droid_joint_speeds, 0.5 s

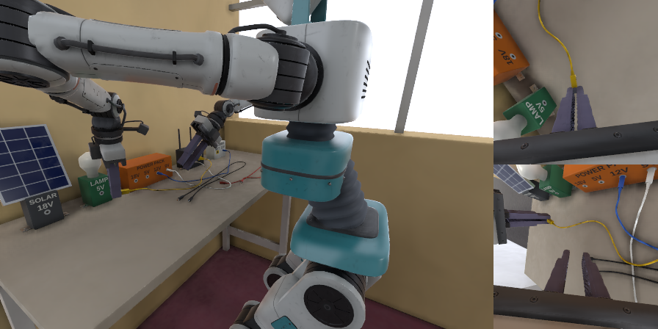R joints 90 38 -107 111 -92 28 75, 452 34 112, 17 70 -69, 1 -71 -71, 24. L joints 98 47 -112 97 -93 62 -62, 533 236 65, 21 -8 -98, -90 37 -22, 6. Torso joints 299. Base. Camera -94 585 352, 46 -84 -30, -87 -48 2

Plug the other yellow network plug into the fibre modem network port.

[0.01, 0.00, 0.00, 0.00, 0.01, 0.00, 0.00, 0.81, -0.17, 0.14, 0.14, 0.25, 0.20, -0.58, -1.25, 1.00, -0.002, 0.000, 0.000, 0.000]
